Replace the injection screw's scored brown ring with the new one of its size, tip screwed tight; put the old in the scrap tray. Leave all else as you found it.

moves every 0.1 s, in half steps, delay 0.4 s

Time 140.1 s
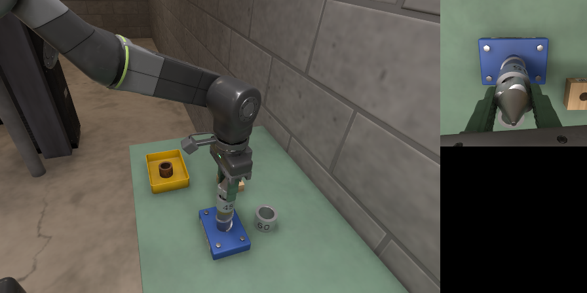C537 R510613356500600500481500598037e442504319

R499498498500616500500
R499498498500616500500
R499498498500614500500
R499498498500614500500
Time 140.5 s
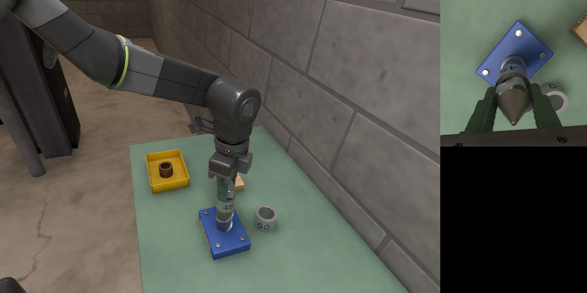C537 R510613356500600500560500580037e442504319

R497498497500616500500
R497498497500616500500
R497498497500608500500
R499498498500568500500
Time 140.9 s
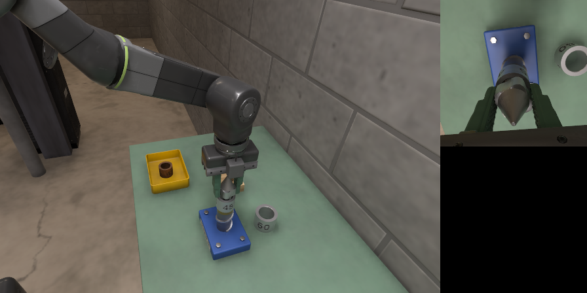C537 R510613356500600500600500508037e442503319

hold
R499498498500504500500
hold
hold
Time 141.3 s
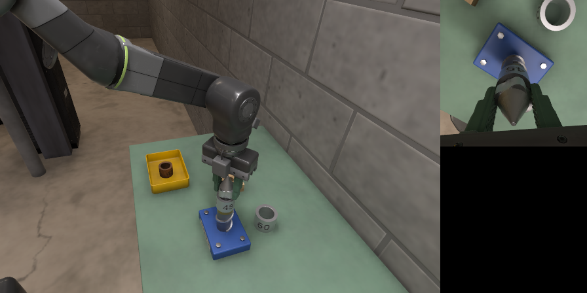C537 R510613356500600500580500441037e442503319

R497498497500500500511
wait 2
R499498498
R500498500500492500500
R499500498500452500500
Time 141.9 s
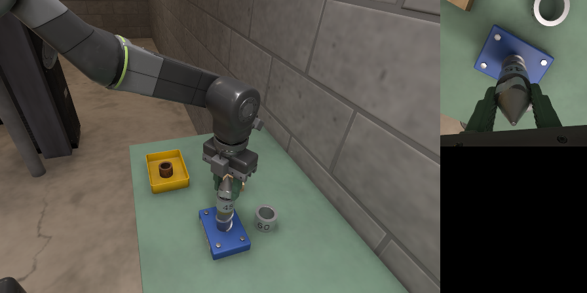C537 R510613356500600500579500439037e442503319

R499500498500410500500
R499498498500388500500
R499498498500384500500
R499498498500384500500
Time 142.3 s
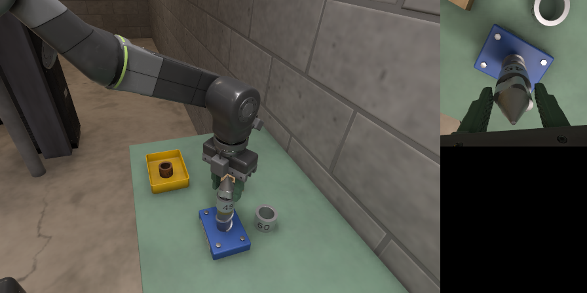C537 R510613356500600500583500444048e442503319

R499498498500384500500
R499498498500384500500
R499498498500384500500
R499498498500382500500
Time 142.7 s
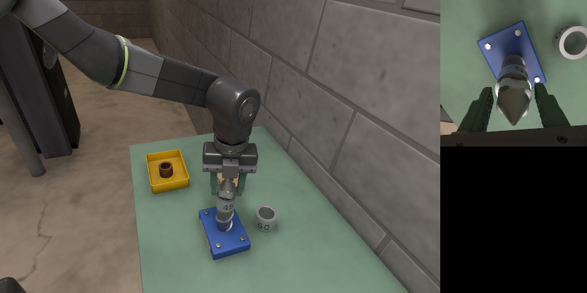C537 R510613356500600500598500521049e442504319

R499498498500382500500
R499500498500384500500
R499500498500384500500
R499498498500384500500
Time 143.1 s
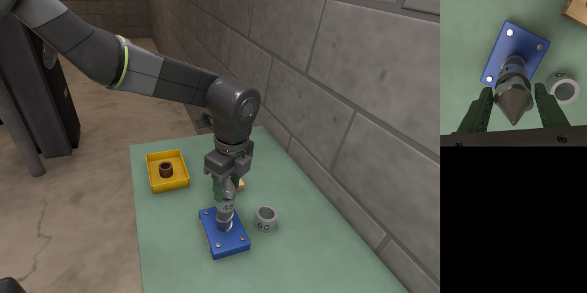C537 R510613356500600500548500588049e442504319

R499498498500384500500
R499498498500384500500
R497500497500384500500
R497498497500384500500
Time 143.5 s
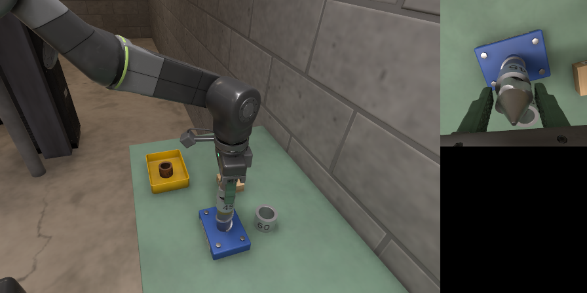C537 R510613356500600500465500594049e442504319

R499498498500384500500
R500498500500382500500
R499500498500382500500
R499498498500384500500
